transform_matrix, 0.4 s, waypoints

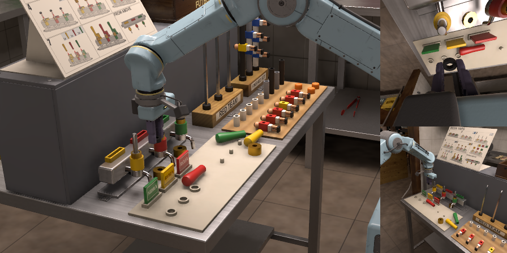R 694 122 153, 0 -1 -100, -1 -100 1, 23. Base. Camera 8 1260 741, 42 -82 -39, -89 -44 -4
matrix: 1.000 -0.007 -0.002 0.694 -0.007 -1.000 -0.009 0.122 -0.002 0.009 -1.000 0.153; gripper: 0.023
base: 0.000 0.000 0.000

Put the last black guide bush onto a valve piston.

matrix: 1.000 -0.007 0.000 0.749 -0.007 -1.000 -0.007 0.123 0.000 0.007 -1.000 0.187; gripper: 0.017
